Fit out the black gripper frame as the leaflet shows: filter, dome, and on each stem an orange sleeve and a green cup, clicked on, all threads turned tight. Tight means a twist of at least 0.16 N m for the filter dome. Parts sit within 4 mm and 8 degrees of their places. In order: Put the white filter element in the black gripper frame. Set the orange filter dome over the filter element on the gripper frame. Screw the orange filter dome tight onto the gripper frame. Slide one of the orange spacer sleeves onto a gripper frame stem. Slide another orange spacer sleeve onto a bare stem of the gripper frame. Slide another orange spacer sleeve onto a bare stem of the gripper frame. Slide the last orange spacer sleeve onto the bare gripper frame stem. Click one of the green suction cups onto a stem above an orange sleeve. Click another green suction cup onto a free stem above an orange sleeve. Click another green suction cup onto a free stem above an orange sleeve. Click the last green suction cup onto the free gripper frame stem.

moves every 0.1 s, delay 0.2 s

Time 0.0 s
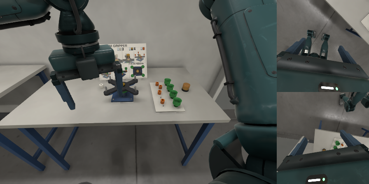C537 R620533313500600500409500459110e544488312 L477545301500600500591499541110e412504264

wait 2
R500501499499500500500
R501502497498500500500
R501504495496501500500
R501505493495501500500
R502506491494502500500e503510508
R502506488492502500500e504513511
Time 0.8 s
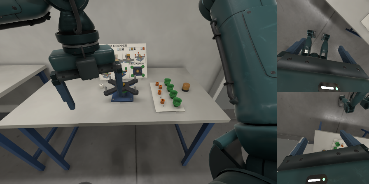C537 R620534312500600497409499460110e545489312 L477545301500600500591500541110e412504264

R502507486491502500500e504515512
R502507484490502500500e505516511
R502507481488503501500e506518512
R502506479486504501500e507520513
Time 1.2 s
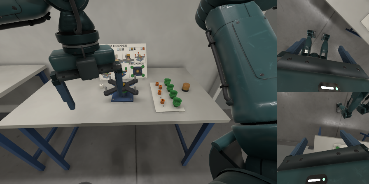C537 R621536308500599486408495462110e546494316 L477545301500600500591500541110e412504264

R502505477485505500500e507522513
R501504476485506500500e508526513
R500501474484506500500e510528513
R499499473483506500500e511530513
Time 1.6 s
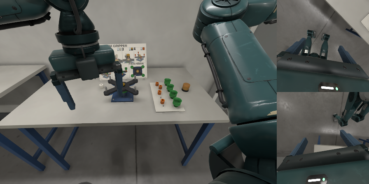C537 R621539299498595468406487469110e548503322 L477545301500600500591500541110e412504264

R498496472482508500500e512532512
R496493472481509500500e514533510
R495490472480510500500e516534508
R492488473480511500500e516538507
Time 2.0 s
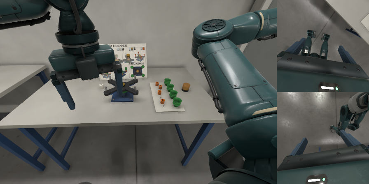C537 R621538287493584446403481483110e553515327 L477545301500600500591499541110e412504264

R490484475480512499500e518540505
R487481478480513498500e519540502
R484479480480515498500e521537499
R481477484480516497500e523537496
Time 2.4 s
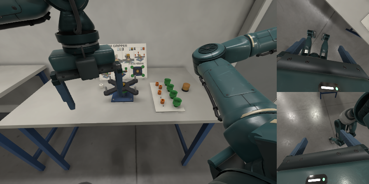C537 R617533276483565426402480504110e560531330 L477545301500600500591499541110e412504264

R479474489480517495500e525538493
R474473494479520494500e528538489
R466470500476524492500e529536486
R458467509472529489500e526531485
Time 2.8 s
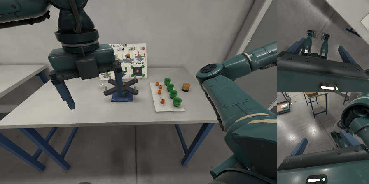C537 R610523269467543416406490531110e569546328 L477545301500600500591499541110e412504264

R454467520470532487500
R456470529469532488500e518516488
R461474535469531490500e511510492
R466476539469530492500e507506495
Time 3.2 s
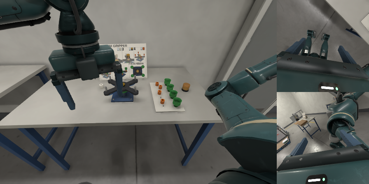C537 R593510273439519423426522564110e580560322 L477545301500600500591499541110e412504264

R472478544468529494500e504504497
R478480548467529496500e503503498
R484483552466528498500e502502498
R490486555465528500500e502502498
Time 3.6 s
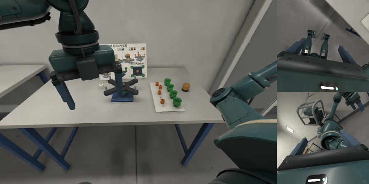C537 R578499290412499453462561570110e584563320 L477545301500600500591500541110e412504264

R496489557465527502500e502502498
R502493558466527503500e502501499
R507498559467528504500e503502498
R512503560471530503500e507502496
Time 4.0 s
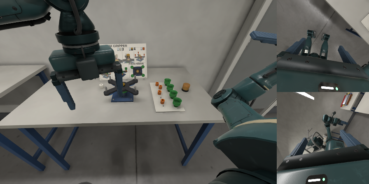C537 R573494313401487495486590541110e585564319 L477545301500600500591500541110e412504264

R515510561479533496500e515502491
R513517556493532482500e525500485
R505520542507523468500e531497481
R497520527515511461500e530494481
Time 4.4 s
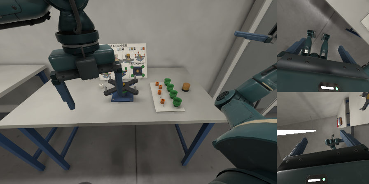C537 R577495338409494542496600506110e589564317 L477545301500600500591500541110e412504264

R492520517518501460500e527492482
R490520512518494461500e524491483
R490522509517489463500e521490484
R490523508515486464500e519489485
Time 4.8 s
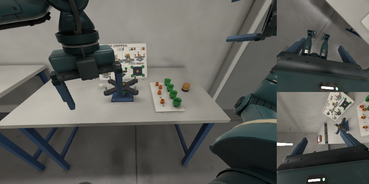C537 R577504352426528561547586518110e601562309 L477545301500600500591499541110e412504264

R490525507513484465500e518486486
R492526506511482467500e517486486
R494528504510480469500e516487485
R496528503508479470500e514484487
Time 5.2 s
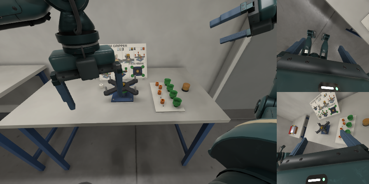C537 R573514356437553557578544545110e610557302 L477545301500600500591500541110e412504264

R497529502506478472500e513484487
R499529501505478474500e510484490
R501529501504478476500e509484490
R502528499502477477500e508482491
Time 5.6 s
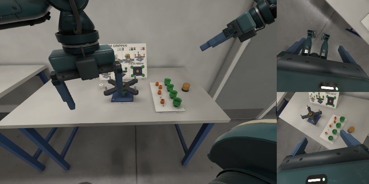C537 R571526357450573547570503571110e616551296 L477545301500600500591500541110e412504264

R503527498501477479500e508482490
R505526498500478481500
R506525497499478483500
R507524496498479485500
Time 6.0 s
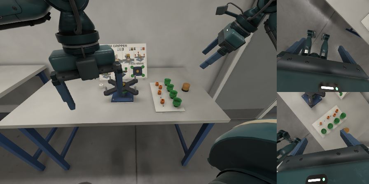C537 R571538357464587535540480590110e620544292 L477545301500600500591500541110e412504264

R507523495497480486500
R508521494497481487500
R509519494497482488500e501487496
R509518494496483490500e500487498
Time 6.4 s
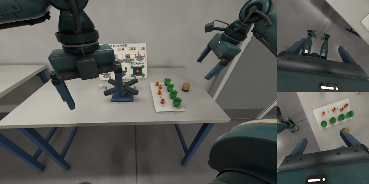C537 R574549356477595523505478597110e621536289 L477545301500600500591500541110e412504264

R509516494495484491500e501486496
R508515494496485492500e500487497
R507514495496487493500e500489497
R507511495496488494500e500492498
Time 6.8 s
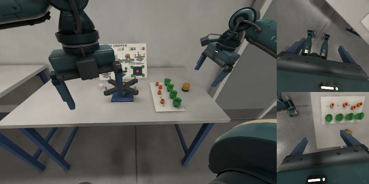C537 R578557353488598512477485596110e622531288 L477545301500600500591500541110e412504264

R507509495496490495500e500492498
R507509495497491496500e500491497
R506508496497492497500
R504505497497494497500
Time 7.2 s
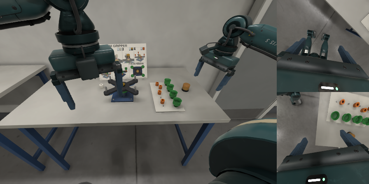C537 R581562351495600505459493591110e622527287 L477545301500600500591500541110e412504264

R503504497498495498500e499496500
R502503498499497499500e500497499
R502502499499498499500
hold
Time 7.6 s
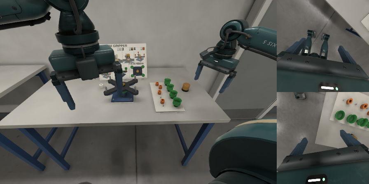C537 R583564349499600501450499587110e622525286 L477545301500600500591500541110e412504264

hold
hold
hold
B504501499
B513502497
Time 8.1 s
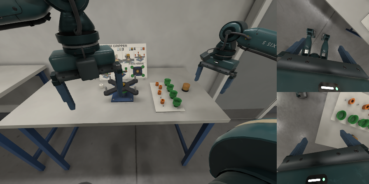C537 R583565349500600500449500586110e621524286 L477545301500600500591500541110e412504264

B525504494
B536506491
R499501501 B546507489
B554508487
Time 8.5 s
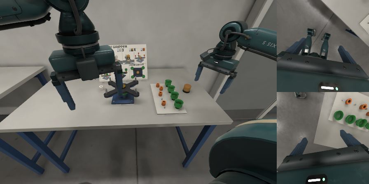C537 R583565349500600500449500586110e622524285 L477545301500600500591500541110e413504263

B561509486
B565510485
B566511484
B565510484
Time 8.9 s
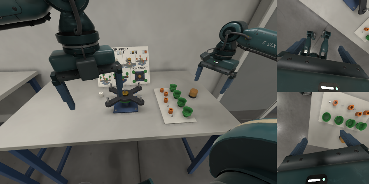C537 R583565349500600500449500586110e623524284 L477545301500600500591500541110e413504261

B563510485
B558509486
B551508488
B542506490
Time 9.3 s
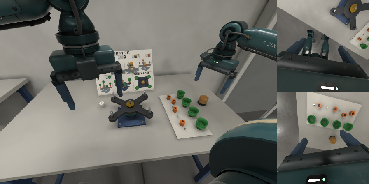C537 R583565349500600500449500586110e623524284 L477545301500600500591500541110e413504261

B532505492
B521504495
hold
hold
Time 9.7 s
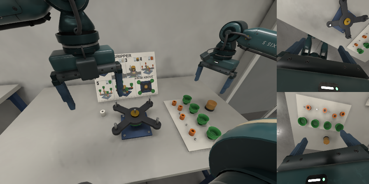C537 R583565349500600500449500586110e622524285 L477545301501600500591500541110e413504263

hold
hold
hold
hold
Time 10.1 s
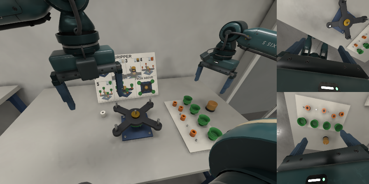C537 R583565349500600500449500586110e621524286 L477545301500600500591500541110e412504265

hold
L496500493
L491500486
L485500477
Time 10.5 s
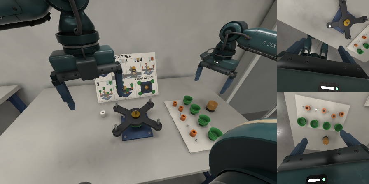C537 R583565349500600500449500586110e621524286 L477545300500600500591500541110e412504264

L481500471
L477500466
L475500462
L475499461e472501470
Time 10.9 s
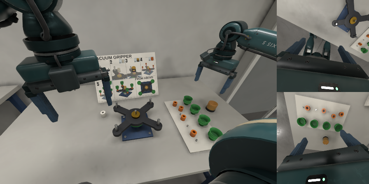C537 R583565349500600500449500586110e621524286 L470545290501600501591499541110e404504259

L475499461e474501469
L478500465e477503471
L481500471
L486500479499500501500
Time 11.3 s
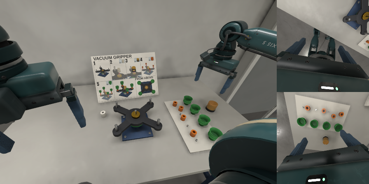C537 R583565349500600500449500586110e621524286 L461545276501600501591499541110e392505247

L491500486
L496500493
L498500498
hold
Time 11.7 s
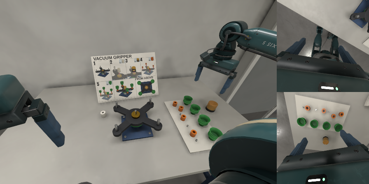C537 R583565349500600500449500586110e621524286 L454545266500600500591500541110e386507239

L500500500
B500500499
B503503490
B508507473
B514512455
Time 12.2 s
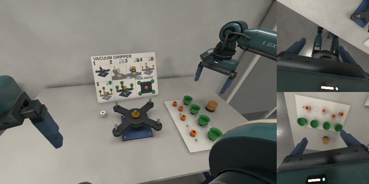C537 R583565349500600500449500586110e621524286 L454545265500600500591500541110e386507238

B519514443
B521516438
B520515440
B516512450
